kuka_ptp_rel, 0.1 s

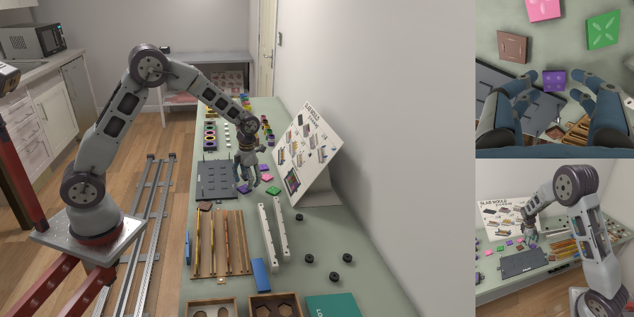R joints 48 31 102 0 47 75, 682 -417 42, -1 0 -100, -55 -84 0, 51, tips 18 -34 147, 18 34 147, -18 34 147, -18 -34 147. Torso joints 296. Base. Camera -228 -739 708, 80 32 -50, 36 -93 -1

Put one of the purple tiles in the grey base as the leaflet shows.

PTP_REL {A1 -0.07, A2 0.67, A3 0.00, A4 0.00, A5 -0.67, A6 0.08}
GRIP(51.4)
